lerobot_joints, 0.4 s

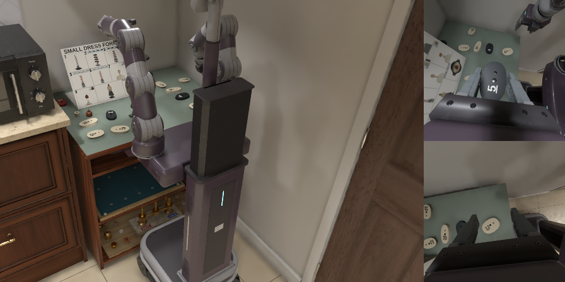R joints 8 3 4 125 -32 50 -77, 344 -320 976, -1 -41 -91, -100 0 1, 72. L joints -6 22 -3 85 -136 -75 -95, 475 -5 1112, 1 -67 -74, -100 -1 0, 55. Torso joints 600. Base. Camera -1082 803 1884, 63 -52 -58, -59 -80 7
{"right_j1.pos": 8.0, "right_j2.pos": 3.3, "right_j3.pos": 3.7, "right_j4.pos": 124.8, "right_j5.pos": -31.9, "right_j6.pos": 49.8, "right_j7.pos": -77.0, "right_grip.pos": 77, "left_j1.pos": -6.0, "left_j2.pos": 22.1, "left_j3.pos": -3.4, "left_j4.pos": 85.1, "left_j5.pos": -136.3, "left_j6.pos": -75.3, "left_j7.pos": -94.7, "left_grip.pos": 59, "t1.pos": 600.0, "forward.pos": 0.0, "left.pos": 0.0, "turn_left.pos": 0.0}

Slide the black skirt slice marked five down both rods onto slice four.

{"right_j1.pos": 8.0, "right_j2.pos": 3.2, "right_j3.pos": 3.7, "right_j4.pos": 124.8, "right_j5.pos": -31.9, "right_j6.pos": 49.7, "right_j7.pos": -77.0, "right_grip.pos": 77, "left_j1.pos": -5.9, "left_j2.pos": 21.8, "left_j3.pos": -2.5, "left_j4.pos": 86.6, "left_j5.pos": -136.0, "left_j6.pos": -73.9, "left_j7.pos": -96.2, "left_grip.pos": 48, "t1.pos": 600.0, "forward.pos": -0.2, "left.pos": 0.0, "turn_left.pos": 0.0}
